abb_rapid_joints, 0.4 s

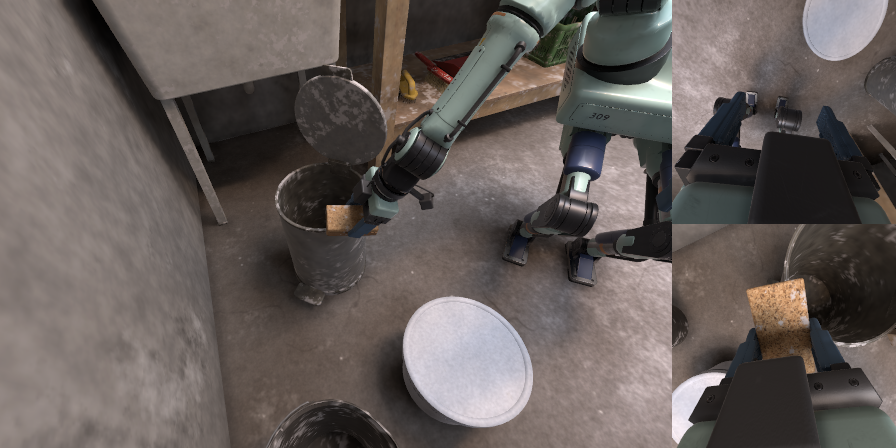R joints 15 50 -24 73 -40 26 68, 402 -543 408, 6 -48 -88, -88 -44 19, 61. L joints -45 37 -14 91 -20 54 43, 360 -54 599, 0 0 -100, 0 -100 0, 94. Torso joints 29. Camera 798 -385 919, -56 -29 -78, -41 91 -4
T_ROB_R: MoveAbsJ [14.7,50.5,-24.2,72.6,-39.6,25.7,68.0], vmax, fine, tool0;
T_ROB_R: g_MoveTo 60.8;
T_ROB_L: MoveAbsJ [-44.6,36.7,-13.8,90.7,-20.0,54.0,43.1], vmax, fine, tool0;
T_ROB_L: g_MoveTo 94.0;
Set_torso [29.3];

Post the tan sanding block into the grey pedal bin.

T_ROB_R: MoveAbsJ [28.8,48.4,-19.3,74.9,-39.9,19.8,64.0], vmax, fine, tool0;
T_ROB_R: g_MoveTo 51.2;
T_ROB_L: MoveAbsJ [-44.6,36.8,-13.8,90.7,-20.0,53.9,43.1], vmax, fine, tool0;
